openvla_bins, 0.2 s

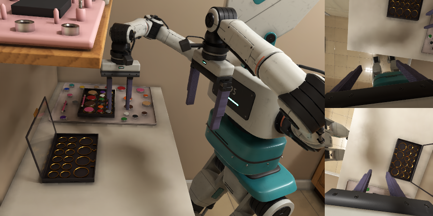R -158 -8 1019, -10 90 42, -96 2 -28, 53. L 113 12 808, -11 87 49, -40 -49 78, 128. Base. Camera 683, 11 -87 -49

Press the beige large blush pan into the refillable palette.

138 118 160 117 153 140 105 128 128 128 128 128 128 255 128 128 128
